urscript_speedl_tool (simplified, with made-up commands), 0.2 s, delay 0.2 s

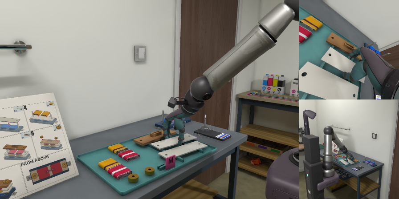R 92 330 821, 0 100 0, -57 0 82, 47, tips 15 16 124, 23 78 125, 7 79 125, -10 40 61, -21 39 56. Base. Camera 355, 0 21 98, 100 0 0

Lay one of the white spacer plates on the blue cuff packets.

speedl(in_tool([-0.024, 0.109, -0.140, 0.00, 0.00, -0.04]), a=5)
rq_move(166)
set_thumb([-0.005, -0.062, 0.016])
set_index([0.003, 0.032, 0.003])
set_middle([-0.001, 0.030, 0.008])
set_ring([0.001, 0.004, -0.013])
set_little([-0.001, 0.003, -0.006])
set_base([0.000, 0.000, 0.00])
